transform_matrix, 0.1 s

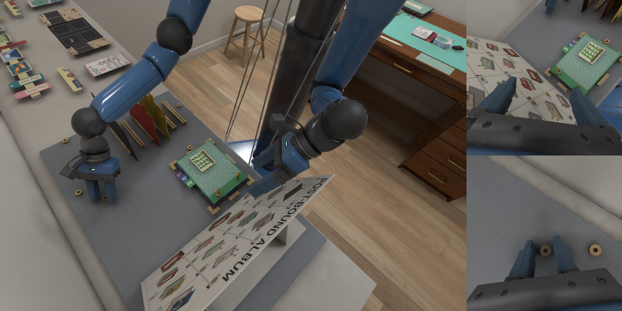R 703 -26 29, 35 35 -87, 71 -70 0, 34. L 399 254 198, 56 -32 -76, -76 -56 -32, 94. Base. Camera 651 391 670, -43 -37 -82, -74 67 8
right matrix: 0.609 0.712 0.350 0.703 0.620 -0.702 0.351 -0.026 0.496 0.003 -0.868 0.029; gripper: 0.034
left matrix: 0.324 -0.763 0.560 0.399 -0.763 -0.560 -0.323 0.254 0.560 -0.322 -0.763 0.198; gripper: 0.094
base: 0.000 0.000 0.000

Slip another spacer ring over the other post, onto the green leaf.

right matrix: 0.609 0.712 0.350 0.703 0.620 -0.702 0.351 -0.026 0.495 0.003 -0.869 0.029; gripper: 0.008
left matrix: 0.324 -0.763 0.559 0.399 -0.763 -0.560 -0.322 0.254 0.559 -0.322 -0.764 0.198
